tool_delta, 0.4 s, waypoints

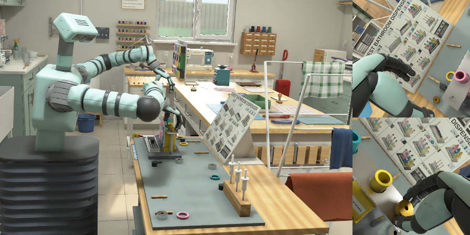R 5 477 1744, 1 100 4, 94 -2 33, 25, tips 13 19 105, 20 57 105, 5 56 106. L -49 356 2016, 0 100 0, -98 0 18, 61, tips 13 -3 105, 20 -76 106, 6 -76 105. Base. Camera 631, 1 24 97, 100 -5 0

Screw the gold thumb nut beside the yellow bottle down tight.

R500500500500500500540t500481500i500521500m500523500 L500500500500500500501t500500500i500499500m500500500 B500500500
